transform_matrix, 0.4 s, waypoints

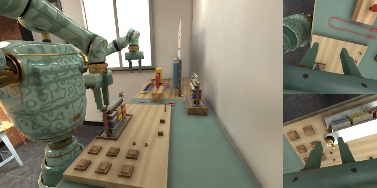R 402 -128 172, -1 0 -100, 8 100 0, 34. L 420 290 239, 0 0 -100, 100 1 0, 49. Base. Camera 665 -562 348, -24 93 -29, 97 23 -7
right matrix: -0.997 0.077 -0.009 0.402 0.077 0.997 0.000 -0.128 0.009 0.000 -1.000 0.172; gripper: 0.034
left matrix: -0.006 1.000 0.004 0.420 1.000 0.006 -0.003 0.290 -0.003 0.004 -1.000 0.239; gripper: 0.049
base: 0.000 0.000 0.000

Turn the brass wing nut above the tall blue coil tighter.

right matrix: -0.946 -0.325 -0.001 0.400 -0.325 0.946 0.005 -0.168 -0.001 0.005 -1.000 0.230; gripper: 0.054
left matrix: -0.006 1.000 0.005 0.420 1.000 0.006 -0.003 0.290 -0.003 0.005 -1.000 0.239
